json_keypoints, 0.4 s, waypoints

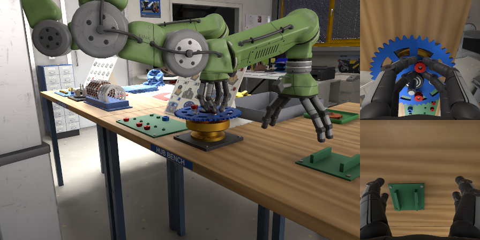R 459 -402 961, 0 -1 -100, 16 99 -1, 126, tips 19 -81 143, 18 80 143, -18 81 143, -18 -81 143. L 495 -113 978, 0 0 -100, -99 15 0, 9, tips 18 12 146, 18 -13 146, -18 -13 146, -18 13 146. Base. Camera -272 -695 1183, 70 67 -25, 69 -72 -3
{"right": {"points": [458.6, -401.5, 1080.7, 447.1, -474.4, 961.1, 471.0, -330.3, 960.3], "thumb": [18.7, -80.7, 142.7], "index": [18.4, 80.2, 142.6], "middle": [-18.4, 81.1, 142.6], "ring": [-18.4, -80.7, 142.6]}, "left": {"points": [495.4, -113.0, 1098.0, 480.6, -110.8, 978.1, 509.6, -115.1, 978.0], "thumb": [18.0, 12.4, 146.4], "index": [18.4, -13.0, 146.3], "middle": [-18.4, -13.4, 146.2], "ring": [-18.4, 13.0, 146.4]}, "base": [0.0, 0.0, 0.000]}

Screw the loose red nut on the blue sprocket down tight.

{"right": {"points": [458.6, -401.6, 1080.5, 447.1, -474.6, 961.1, 471.0, -330.5, 960.0], "thumb": [18.7, -81.2, 142.8], "index": [18.4, 80.9, 142.4], "middle": [-18.4, 80.7, 142.6], "ring": [-18.4, -80.5, 143.1]}, "left": {"points": [494.6, -112.9, 1097.6, 485.0, -123.9, 977.6, 504.9, -102.6, 977.6], "thumb": [18.0, 11.5, 146.4], "index": [18.4, -12.1, 146.3], "middle": [-18.4, -13.2, 146.2], "ring": [-18.4, 12.8, 146.0]}, "base": [-0.1, -0.1, 0.000]}
